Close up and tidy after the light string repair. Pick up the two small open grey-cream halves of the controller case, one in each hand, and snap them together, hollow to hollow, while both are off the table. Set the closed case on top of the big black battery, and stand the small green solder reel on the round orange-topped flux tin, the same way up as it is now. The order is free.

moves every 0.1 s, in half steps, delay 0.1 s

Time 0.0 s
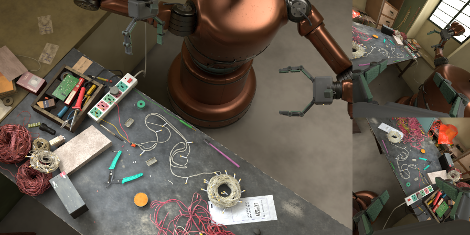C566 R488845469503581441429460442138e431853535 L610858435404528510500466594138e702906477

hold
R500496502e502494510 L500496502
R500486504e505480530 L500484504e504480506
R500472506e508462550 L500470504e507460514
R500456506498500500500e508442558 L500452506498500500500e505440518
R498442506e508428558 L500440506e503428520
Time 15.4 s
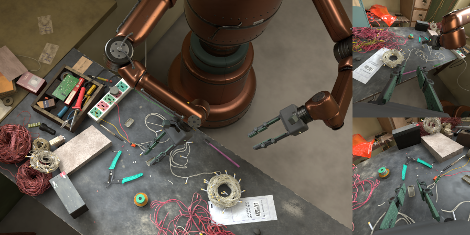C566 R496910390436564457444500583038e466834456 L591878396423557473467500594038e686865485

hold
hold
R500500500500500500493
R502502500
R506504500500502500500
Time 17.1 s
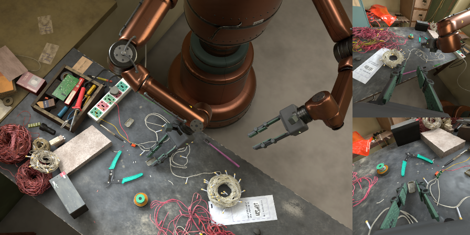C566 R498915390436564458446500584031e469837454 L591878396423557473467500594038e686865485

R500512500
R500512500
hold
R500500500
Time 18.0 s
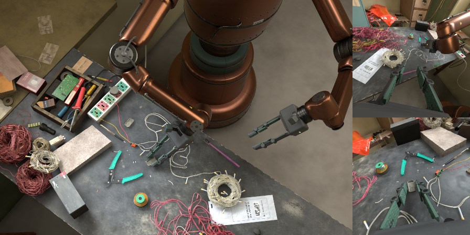C566 R498916389436564458446500584031e470838454 L591878396423557473467500594038e686865485

R500498500
R498498498500500500490
R498498498500500500469
hold
hold
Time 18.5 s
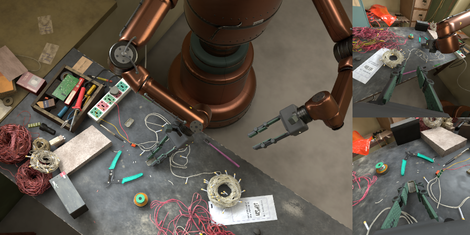C566 R497916389436564458446500584021e470838454 L591878396423557473467500594038e686865485

hold
hold
hold
hold
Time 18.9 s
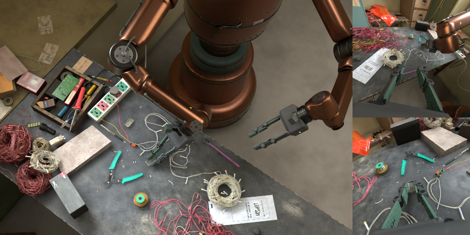C566 R497916389436564458446500584020e470838454 L591878396423557473467500594038e686865485

R500498500
R500490500
R500480500
R504466502502500496500
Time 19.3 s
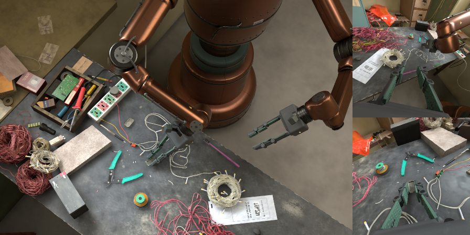C566 R497915389436564458446500584020e469837454 L591878396423557473467500594038e686865485

R508454504504502492500
R520450507511502480500
R532454511519504469500
R545466514526504455500
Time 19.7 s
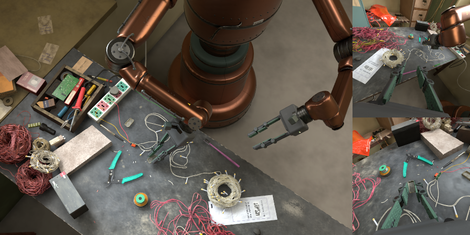C566 R500908390441571462446501584020e467833455 L591878396422557473467500594038e686865485

R555478518530504447500
R563486519533504439500
R567492521537504432500
R567494521537506430500
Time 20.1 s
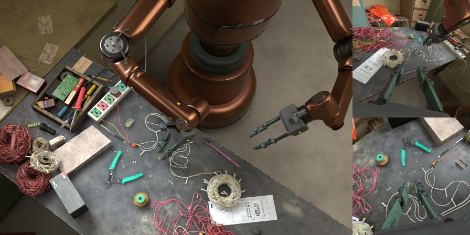C566 R509905393466591478449502586020e462832458 L591878396422557473467500594038e686865485

R567496521537506432500
R567496521537506432500
R567498521537504430500
R567500519535506430500
